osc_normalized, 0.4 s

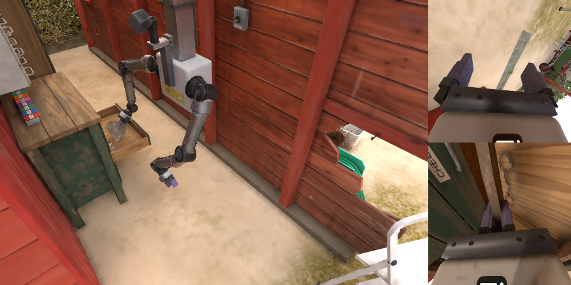R 274 -574 520, 77 1 -64, -64 2 -77, 11. L 270 119 402, -13 65 -75, -6 75 66, 94. Base. Camera 809 1194 1830, -49 -56 -67, -75 66 -2

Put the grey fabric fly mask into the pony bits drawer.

[0.057, -0.001, -0.291, 0.005, 0.032, 0.003, 1.00, 0.000, 0.000, 0.000, 0.000, 0.000, 0.000, -1.00, 0.000, 0.000, 0.000]
